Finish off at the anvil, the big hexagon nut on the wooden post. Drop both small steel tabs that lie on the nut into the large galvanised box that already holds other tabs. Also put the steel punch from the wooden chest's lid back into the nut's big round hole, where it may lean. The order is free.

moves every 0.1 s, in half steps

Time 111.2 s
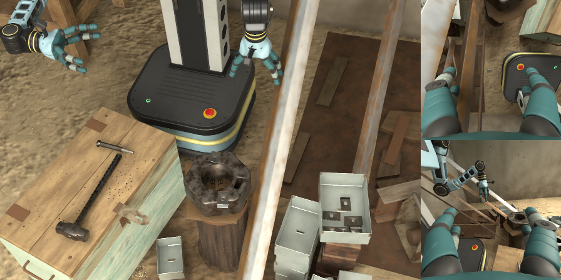C551 R395735530598507481481512403112t519434631i519566631m481566631r481434631e356723614 L512760521500600500405500533112t519566631i519434631m481434631r481566631e515730592

R501498501 L501500501
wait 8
R500500500500500503500 L497498497497500500500t500499500i500501500m500501500r500499500
R493502496498506514500 L484494476486500503500t500488500i500512500m500512500r500488500
R487504493494510527500 L468488453473500508500
R481504491491514536500 L453484433464500512500t500489500i500511500m500511500r500489500
R483504489491516538500 L446482426456500514500t500489500i500511500m500511500r500489500
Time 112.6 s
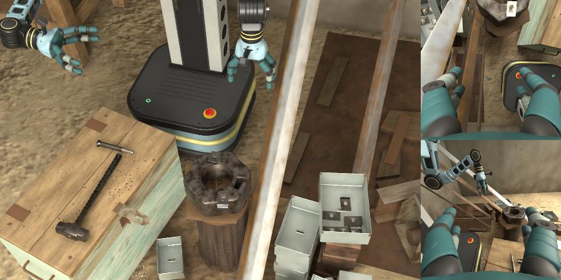C551 R393736528595519476475506403112t519434631i519566631m481566631r481434631e353721617 L507758513497599488405501533093t519554631i519445631m481445631r481555631e513731591

R483504489490518540500 L443480421455500515500t500489498i500511500m500511500r500489500
R484504490491518541500 L440478418454502514500t500489494i500511496m500511496r500489496
R486504492493516540500 L436474414455502515500t500487486i500511490m500511490r500489490
R487502490493516540500 L433472408454500517500t500484483i500514484m500514484r500486484
R488502492493516540500 L428468407457500517500t500487486i500515484m500515484r500485484e475508474
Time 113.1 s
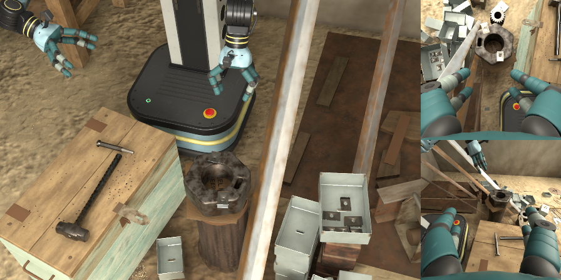C551 R389738525581545462463490408112t519434631i519566631m481566631r481434631e349717622 L494753494487589456405502533057t519535619i519461624m481461624r481539624e506732589

R491500492493518540500 L427462408461500515500t500495494i500512487m500512487r500488487
R490502493493518540500 L434450424472500512500t500497497i500505494m500505494r500495494
R491502492491516538500 L445442442480500509500t500500499i500499500m500499500r500501500
R487504490491516538500 L457444459487500507500t500495498i500506499m500506499r500494499
R484504488491516538500 L468456470490502504500t500499500i500501500m500501500r500499500
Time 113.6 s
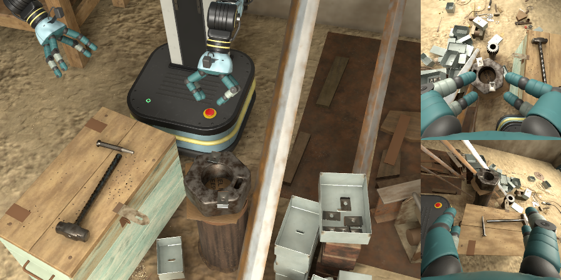C551 R386740523558564450457472414112t519434631i519566631m481566631r481434631e345712626 L480743477480577440405500532039t519527612i519471613m481471613r481529613e500734578

R480506484491516538500 L481474482t500495498i500509496m500509496r500491496
R477506481492514537500 Lt500492495i500513492m500513492r500487492
R484504485495510526500 L499496499499500501500t500499499i500501499m500501499r500499499
Lt500504501i500494501m500494501r500506501
R499500499 Li500491503m500491503r500509503
